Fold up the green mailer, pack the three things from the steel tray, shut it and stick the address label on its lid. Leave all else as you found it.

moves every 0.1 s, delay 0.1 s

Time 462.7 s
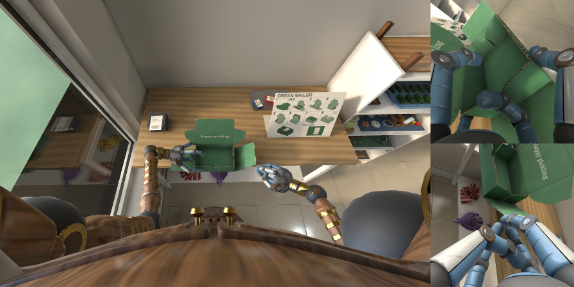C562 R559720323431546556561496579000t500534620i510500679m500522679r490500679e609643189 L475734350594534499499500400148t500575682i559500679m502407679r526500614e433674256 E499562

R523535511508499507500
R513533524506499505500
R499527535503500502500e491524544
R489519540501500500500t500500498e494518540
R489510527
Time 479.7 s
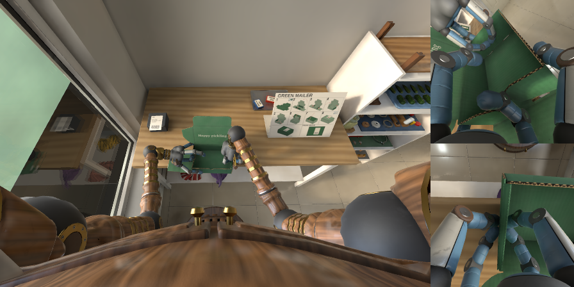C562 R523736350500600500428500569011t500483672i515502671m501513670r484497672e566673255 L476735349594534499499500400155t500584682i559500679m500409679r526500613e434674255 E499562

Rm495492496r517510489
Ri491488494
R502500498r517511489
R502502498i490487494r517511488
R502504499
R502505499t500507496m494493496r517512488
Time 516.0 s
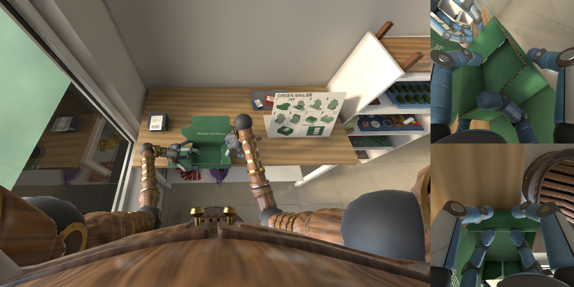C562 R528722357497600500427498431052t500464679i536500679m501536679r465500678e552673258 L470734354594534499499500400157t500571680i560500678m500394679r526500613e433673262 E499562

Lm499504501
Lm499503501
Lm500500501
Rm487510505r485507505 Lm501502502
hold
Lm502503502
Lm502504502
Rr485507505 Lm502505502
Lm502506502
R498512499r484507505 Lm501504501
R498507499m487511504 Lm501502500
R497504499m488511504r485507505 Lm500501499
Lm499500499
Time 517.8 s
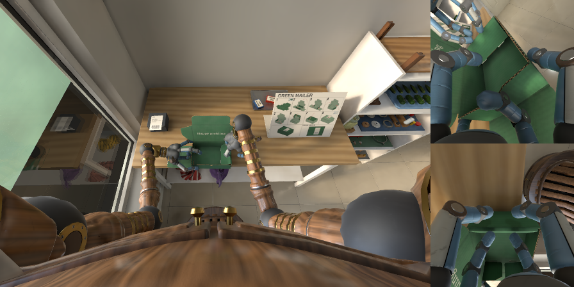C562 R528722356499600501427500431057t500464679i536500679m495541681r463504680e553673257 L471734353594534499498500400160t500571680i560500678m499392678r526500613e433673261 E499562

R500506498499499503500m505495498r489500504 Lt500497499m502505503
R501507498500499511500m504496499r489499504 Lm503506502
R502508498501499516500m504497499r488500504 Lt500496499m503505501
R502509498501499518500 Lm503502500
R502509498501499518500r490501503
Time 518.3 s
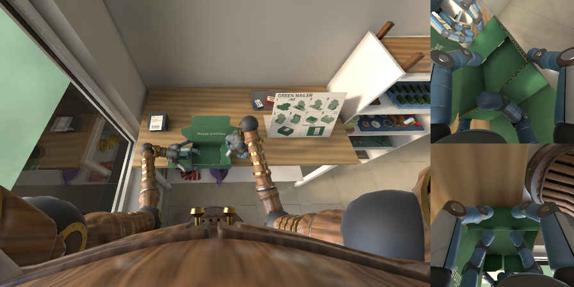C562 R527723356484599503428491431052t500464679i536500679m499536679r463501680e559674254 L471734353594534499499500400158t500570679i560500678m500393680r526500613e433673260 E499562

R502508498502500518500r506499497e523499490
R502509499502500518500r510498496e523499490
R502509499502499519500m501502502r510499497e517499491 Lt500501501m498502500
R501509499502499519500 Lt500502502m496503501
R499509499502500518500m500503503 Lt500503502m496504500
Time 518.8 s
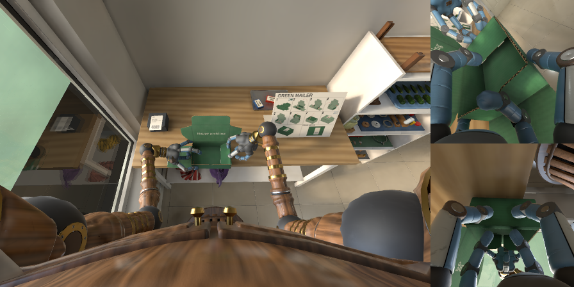C562 R527725356451587504437468429049t500464679i536500679m501533677r462500680e569673249 L470734353594534499499500400159t500570679i560500678m501391679r526500613e433673261 E499562

R497509500501500518500m500504503 Lm497504501
R496510500501500518500m500505504 Lt500499500m499504501
R494509500501500518500m500505504 Lt500496499m502503502
R494506499501500518500m501505504
R493504499501500513500m502505503
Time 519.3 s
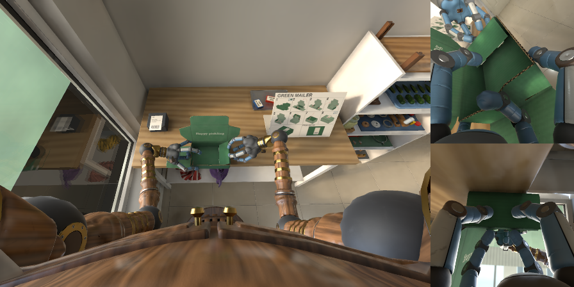C562 R526727356423563504454448428050t500464679i536500679m499534678r464500679e567673250 L470734353594534499499500400161t500573680i560500678m497393678r526500613e433673261 E499562

R495503499501500506500m501506503 Lt500497499m503502501
R497502499501500501500m501503501 Lt500495499m504503501
R500499498m500499499 Lt500495499m505502501
R500499498i499500500m500498498 Lt500494499
Rm499497498 Lt500494499m502504501
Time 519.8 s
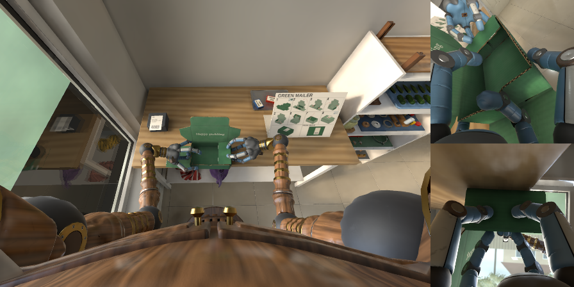C562 R524728356416553505461444427055t500464679i536500679m501538681r464500679e565674251 L470734352594534499499500400159t500571679i560500678m502392679r526500613e433673260 E499562

Lt500495500m498505502
Rm500497499
hold
R499500499
hold
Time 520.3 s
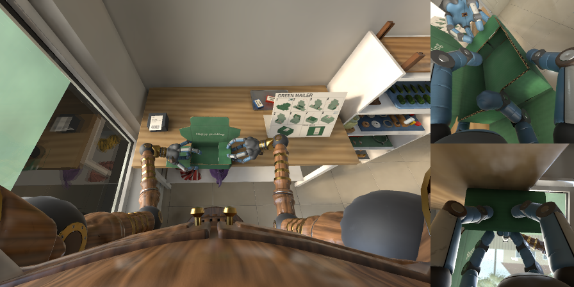C562 R524728356416554505460444427053t500464679i536500679m500536679r464500679e565674251 L470734352594534499499500400157t500569679i560500678m500392679r526500613e433673260 E499562

R499500499m501498499
Ri498501499
hold
Rm501498499 Lt500504500m500496498
Lt500506500m500493497
Lt500507500m500491496
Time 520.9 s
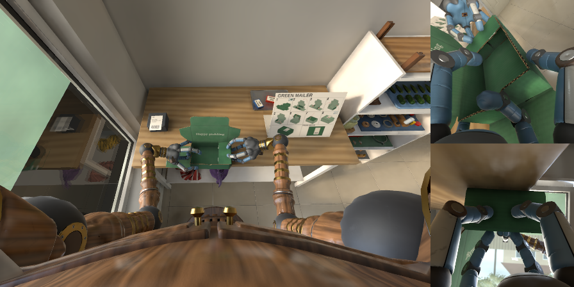C562 R524728356416554505460444427052t500464679i536500679m499536679r464500679e565674251 L470734352594534499499500400158t500569679i560500678m500391679r526500613e433673260 E499562

Lm501493497
Lt500500499m501498499
Ri498502500 Lt500494500m501504502
hold
Rm502498500
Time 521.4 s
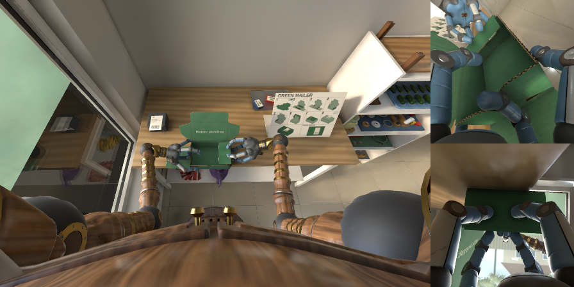C562 R524728356416554505460444427052t500464679i536499679m500536678r464500679e565674251 L470734352594534498498500400174t500576679i560500678m500382674r526500613e433673260 E499562

Lt500494500m500510504
Lt500493500m500514505
Lt500492500m500514505
R499500499 Lm500511504
Lt500496500m500506502
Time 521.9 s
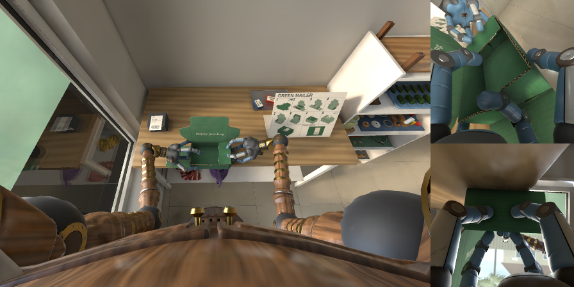C562 R524728356416554505460444427052t500464679i536500679m500535679r464500679e565674251 L470734353594534499498500400157t500569679i560500678m500392679r526500613e433673260 E499562

Lt500499500m500501501
R496500498500501496500i498502499
R492501497500501492500
R490503496500501488500 Lt500502499m500496498
R489505497500501485500i500502500m502499499 Lt500503499m501494497
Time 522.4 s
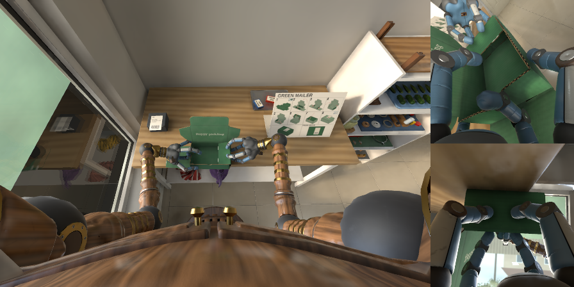C562 R522728355419559505457446428052t500464679i534500678m500535679r464500679e567673249 L470734353594534499499500400159t500570679i560500678m500391679r526500613e433673260 E499562

R492504499501501489500 Lt500504499m501493496
R496502499501500495500i502501501 Lm501495498
Lt500500501m501499500
R500501499m503499500 Lt500496501m501505503
Ri502501501 Lt500493502m500509505
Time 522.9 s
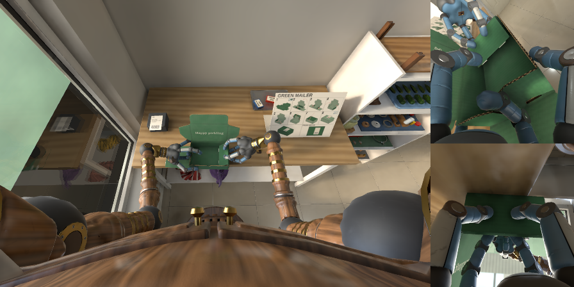C562 R520730355430571505448454428052t500464679i534501678m499536678r464500679e570673247 L470734353594534498498500400172t500575679i560500678m500383675r526500613e433673260 E499562

R499503498500501497500i502500501m503499500 Lt500490501m500510505
R495506498500502490500m503498500 Lt500489500m499512505
R493506498500501485500i502500501 Lt500491499m499511504
R493504498500501483500i501501501m503498500
R494503499500501483500m503498500
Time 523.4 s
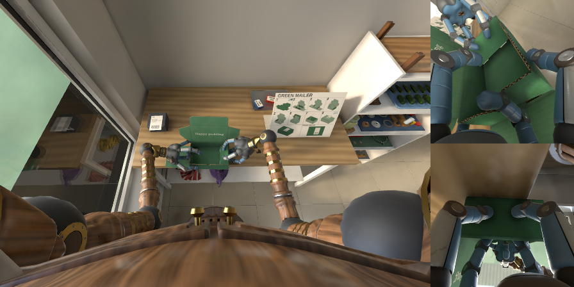C562 R519732355439579506442460429052t500464679i537499679m500536679r464500679e570673247 L470734353594534499499500400160t500569680i560500678m500389678r526500613e433673260 E499562

R495503499499501483500 Lt500504498m500499499
R495502499499501482500i499501500 Lt500506497m500498498
R496502500499501482500i498501500 Lt500507497m501497497
R496502500498500483500
R496502499498500483500m500499500 Lt500499500m501500500
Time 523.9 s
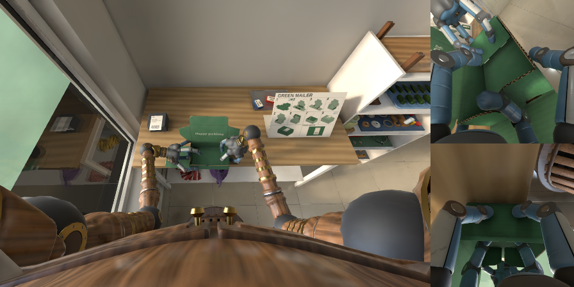C562 R517734355468595504430480431052t500464679i537501680m502535679r464500679e564674251 L470734352594534499499500400168t500575677i560500678m500387676r526500613e433673260 E499562

R496501500498500482500 Lt500493503m500502503
R496501500498500482500i498500499
R496501499499500485500m499500500
R498500499500500492500m499500499 Lt500495500m499507502
Lt500494499m499506502
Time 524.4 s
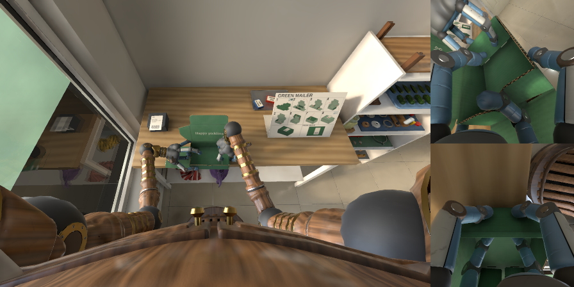C562 R517735355498600500427498432052t500464679i537500680m501535679r464500679e551673256 L471734352594534499499500400167t500573680i560500678m500385677r526500613e434673260 E499562

Rt500501500m500500499 Lt500493498m499505501
Ri498501499 Lm499504501
hold
Ri498501498 Lt500498499m500503501
R501499498t500502500
Ri498501499
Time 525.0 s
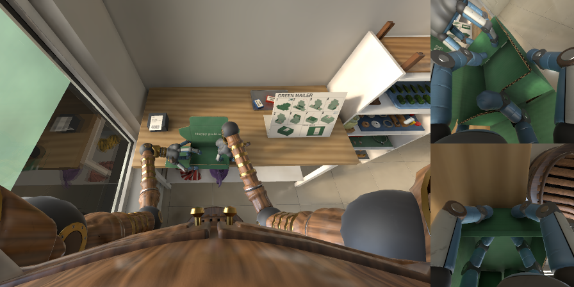C562 R516735355500600500427500432053t500464679i536500679m500536678r464500679e550673257 L471734352594534499499500400159t500569678i560500678m499390678r526500613e433673260 E499562

Rm500500501
hold
hold
Rm501499500 Lt500512500m500490495
Rt500501499 Lt500519500m500489495
Lt500521499m500488495
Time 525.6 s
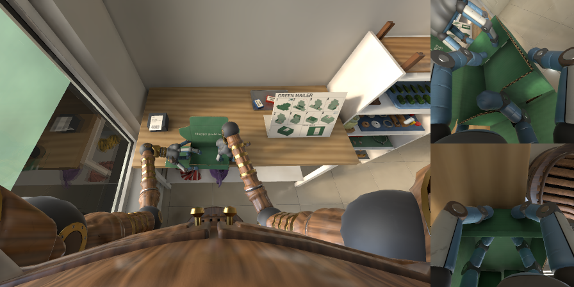C562 R516735355500600500427500432052t500465679i535500678m500536679r464501679e551673257 L471734352594534499499500400170t500576678i560500678m500386676r526500613e433673260 E499562

Lt500511499m500489494
Rr500499499 Lt500495500m500494496
Ri499500500 Lt500488501m500501500
Rt500499500m500499499r500498499 Lt500488501m500505503
Lm500506503
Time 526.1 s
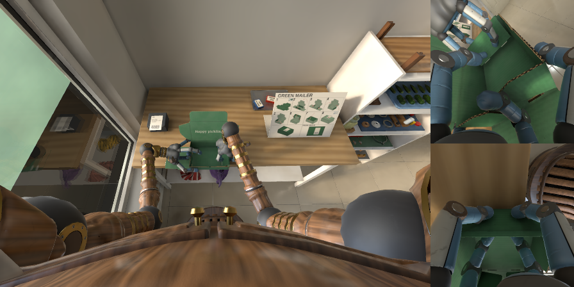C562 R516735355500600500427500432052t500465679i536500679m500536679r464501679e551673257 L471734352594534499498500400186t500582678i560500678m500376670r526500613e433673260 E499562

Lt500495500
Lt500495500m500504502
Ri499501500 Lt500493499m500504502
Lm501505502
Lm501506503
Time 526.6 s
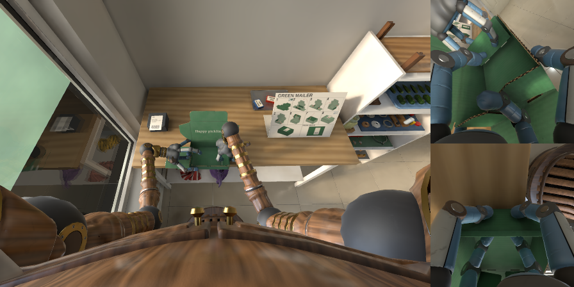C562 R516735355500600500427500432052t500464679i535500679m500535679r464500678e551673257 L471734352594534498498500400176t500576678i560500678m500380673r526500613e433673260 E499562

Rr501500500 Lt500497500
Lt500500501m500503502
Rm500501500 L502499499
hold
Lt500503500m499496498
Rt500501500i500501500r500500501 Lt500505499m499494496
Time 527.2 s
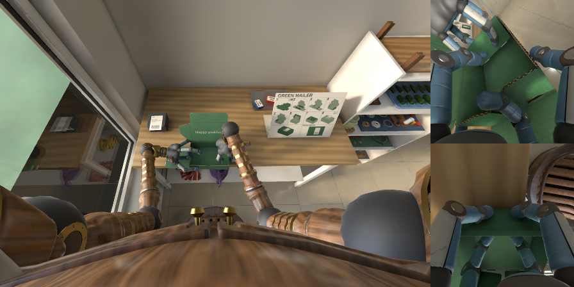C562 R517735355500600500427500432053t500464679i536500679m500536678r464500679e551673257 L471734352594534499499500400173t500576678i560500678m500383674r526500613e433673260 E499562

Lt500506499m499492495
Lt500502499
Lt500498500m500499500
Rm500499500r502500500 Lt500496501m501503503
R501500500m500496500 Lm501505503
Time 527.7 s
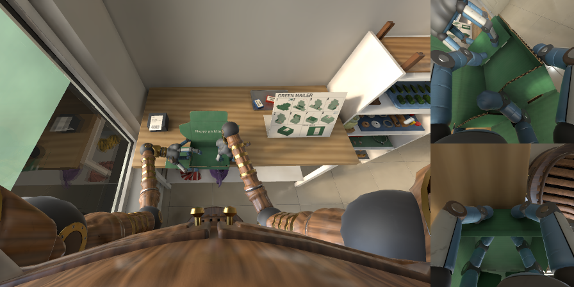C562 R516735355500600500427500432052t500464679i536500679m500536678r464500679e551673257 L471734352594534499498500400185t500580677i560500678m499375670r526500613e433673260 E499562

Rr501500499 Lt500497501
R502500500499500500500m500496500 Lt500496500m500507503
Rt500508497i489500496m500491496r512500495 Lt500495500m501508503
Rt500516493i477500489m500479489r524500489 Lt500494500m501509504
R502500500t500522488i467500482m501470482r533499482 Lt500495499
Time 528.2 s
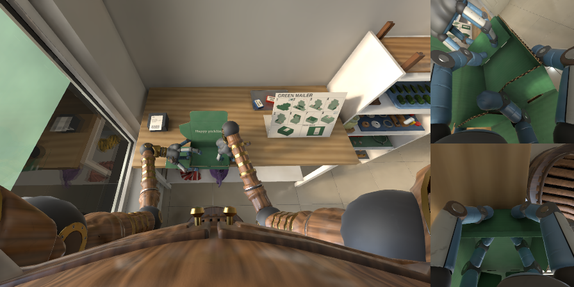C562 R517735355500600499427499432047t500466678i535500679m499532679r467500678e550673257 L471734352594534498498500400177t500577678i560500678m500381673r526500613e433673260 E499562

R501499500500500500500t500517491i474501485m501478488r523499487 Lm500504502
R500499500t500512494i481502490m501489495r512498494 Lt500499499m500500501
Rm501493498r509498496 L501500498
R500499500499500500500r509497496
R500499500r510497495 Lt500504501m500497498
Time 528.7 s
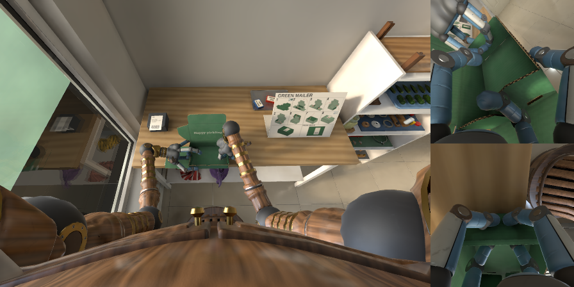C562 R518735356500600499427499432013t500481672i517498672m499513669r487501670e550673257 L471734352594534499499500400172t500575677i560500678m500383674r526500613e433673260 E499562

Ri485504491m502493496r510496495 Lt500507502m500496497
R501500500 Lm500495497
Lt500501500
R502500500i485505490r510495494 Lt500497499m500499500
R502500500499500500500t500508495 Lt500496499m500502501
